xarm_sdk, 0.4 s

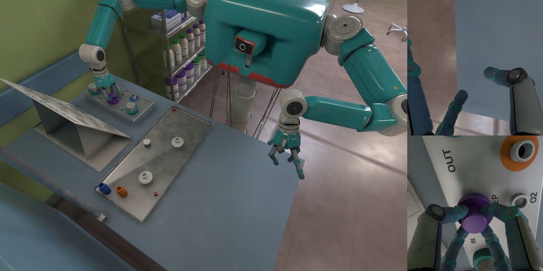R 419 -538 927, 1 1 -100, -51 86 0, 25, tips 0 -21 122, 19 0 123, 0 17 123, -19 0 123. L 419 272 993, 27 28 -92, 66 -75 -4, 36, tips 0 25 124, 96 0 108, 0 -24 123, -96 0 108. Base. Camera 847 161 1578, -54 -25 -81, -46 88 3
right.set_servo_cartesian([419.0, -537.9, 926.6, 179.9, 0.5, -149.5])
right.set_gripper_position(168)
right.move_thumb(0.0, -20.8, 122.4)
right.move_index(19.5, 0.0, 122.7)
right.move_middle(0.0, 17.5, 122.6)
right.move_ring(-18.8, 0.0, 122.9)
left.set_servo_cartesian([418.6, 271.8, 993.1, -177.8, -22.9, 40.4])
left.set_gripper_position(240)
left.move_thumb(0.0, 24.9, 123.6)
left.move_index(96.5, 0.0, 108.3)
left.move_middle(0.0, -24.1, 123.4)
left.move_ring(-96.3, 0.0, 108.4)
base.move(0.0, 0.0, 0.0)

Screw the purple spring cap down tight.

right.set_servo_cartesian([418.3, -538.3, 927.1, 179.4, 0.1, -200.4])
right.set_gripper_position(68)
right.move_thumb(0.0, -0.6, 111.4)
right.move_index(-10.4, 0.0, 103.1)
right.move_middle(0.0, -11.9, 102.2)
right.move_ring(11.6, 0.0, 102.4)
left.set_servo_cartesian([418.2, 271.8, 993.2, -177.8, -22.9, 40.4])
left.set_gripper_position(244)
left.move_index(96.0, 0.0, 108.6)
left.move_middle(0.0, -24.9, 123.5)
